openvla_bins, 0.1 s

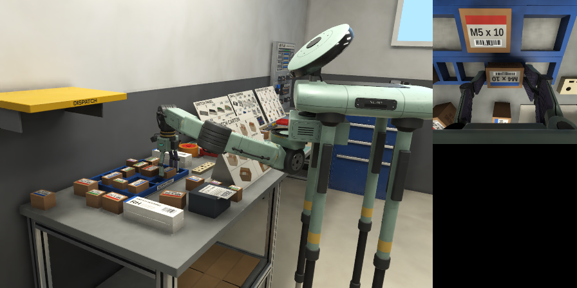R -208 110 1469, -4 96 26, 49 -21 85, 74. Base. Camera 553, 4 -96 -26

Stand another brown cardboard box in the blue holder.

129 121 121 128 126 128 146 128 128 128
